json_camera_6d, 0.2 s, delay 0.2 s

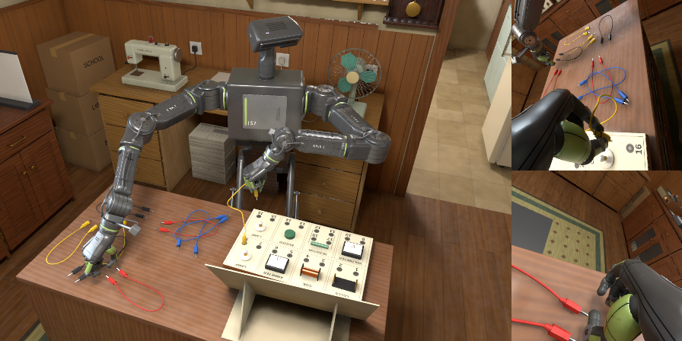R -471 314 1289, -1 82 58, -65 43 -62, 12, tips 17 28 106, 17 66 107, 6 43 74, -10 40 66, -22 39 60. L -1 66 1446, 6 82 57, 98 -15 12, 0, tips 15 -36 124, 16 -57 126, 7 -45 63, -10 -42 57, -22 -41 51. Base. Camera 1827, 1 -82 -58
{"right": {"position": [-0.471, 0.314, 1.289], "rotation": [0.756, 0.386, -0.529, -0.655, 0.431, -0.621], "gripper": 0.012, "thumb": [0.017, 0.028, 0.106], "index": [0.017, 0.066, 0.107], "middle": [0.006, 0.043, 0.074], "ring": [-0.010, 0.040, 0.066], "little": [-0.022, 0.039, 0.060]}, "left": {"position": [-0.001, 0.066, 1.446], "rotation": [-0.181, -0.555, 0.812, 0.982, -0.150, 0.117], "gripper": 0.000, "thumb": [0.015, -0.036, 0.124], "index": [0.016, -0.057, 0.126], "middle": [0.007, -0.045, 0.063], "ring": [-0.010, -0.042, 0.057], "little": [-0.022, -0.041, 0.051]}, "base": [0.000, 0.000, 0.000]}

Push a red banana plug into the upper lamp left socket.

{"right": {"position": [-0.471, 0.313, 1.289], "rotation": [0.756, 0.386, -0.529, -0.655, 0.432, -0.620], "gripper": 0.012, "thumb": [0.017, 0.028, 0.107], "index": [0.017, 0.066, 0.107], "middle": [0.006, 0.044, 0.074], "ring": [-0.010, 0.040, 0.066], "little": [-0.021, 0.039, 0.060]}, "left": {"position": [0.014, 0.103, 1.474], "rotation": [-0.416, -0.540, 0.732, 0.909, -0.235, 0.344], "gripper": 0.000, "thumb": [0.018, -0.059, 0.115], "index": [0.021, -0.031, 0.115], "middle": [0.007, -0.045, 0.063], "ring": [-0.010, -0.041, 0.057], "little": [-0.021, -0.041, 0.051]}, "base": [0.000, 0.000, 0.000]}
